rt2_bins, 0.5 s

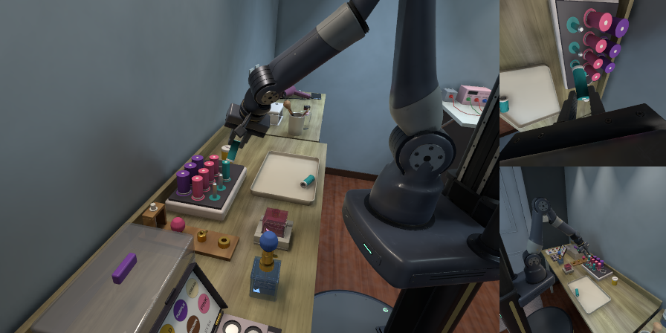R 449 -236 997, 24 -48 -84, 95 -5 30, 23. Base. Camera 527 545 1344, -13 -87 -48, -99 13 4

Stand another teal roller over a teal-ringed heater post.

0 158 138 130 78 175 146 221 128 128 128
